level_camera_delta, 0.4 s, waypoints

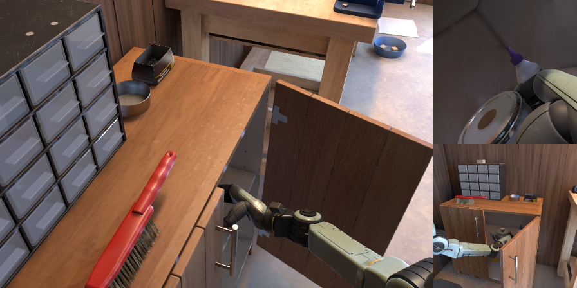R -31 851 667, -95 25 -21, -21 0 98, 99, tips 18 0 149, 26 118 150, 4 117 150, -17 117 146. Camera 1398, 0 68 74, 100 -1 0

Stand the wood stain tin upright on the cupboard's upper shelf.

R488515505501501499485t505538499i500482502m501490500r501494500
